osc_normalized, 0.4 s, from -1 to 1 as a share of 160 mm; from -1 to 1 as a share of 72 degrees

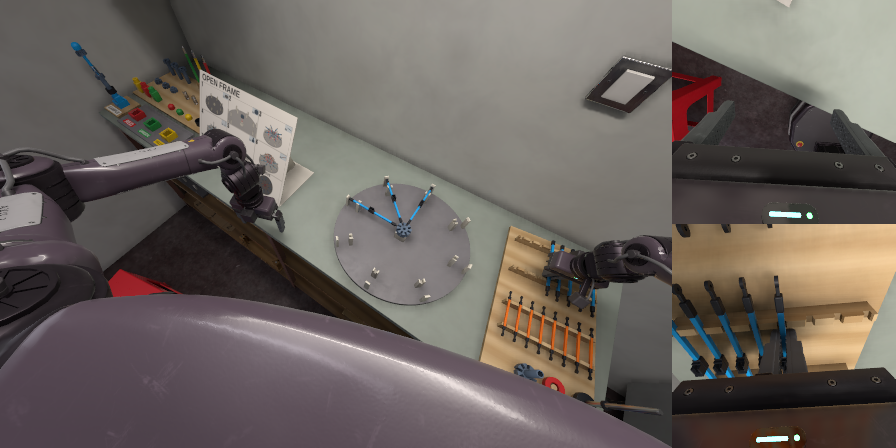R 507 -497 802, 25 -6 -97, 23 97 0, 5. L 436 332 828, 0 0 -100, 0 -100 0, 110. Base. Camera 121 17 1485, 49 13 -86, 26 -96 0

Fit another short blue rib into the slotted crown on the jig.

[0.003, 0.253, 0.236, 0.002, 0.002, 0.158, 1.00, 0.000, 0.000, 0.000, 0.000, 0.000, 0.000, -1.00, 0.000, 0.000, 0.000]
